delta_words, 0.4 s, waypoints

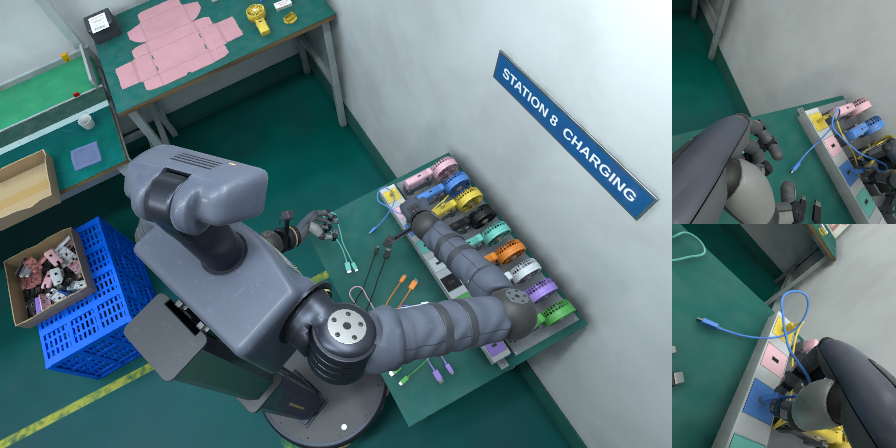R 75 1150 576, 17 98 9, -35 -2 93, 0, tips 15 38 125, 16 56 126, 7 45 63, -11 43 56, -22 42 51. L -142 1111 554, 90 42 -8, 6 -32 -95, 14, tips 18 -26 106, 17 -68 108, 7 -43 74, -10 -40 65, -22 -39 60. Base. Camera 1224, -12 88 45, 99 14 0

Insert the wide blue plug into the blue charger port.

R down 1 away 2 tipaway 0 open 1t502516495i503484494m500500500r500500500l500500500 L open 1t500500500i500500500m500499499r500500500l501499499 B500500500
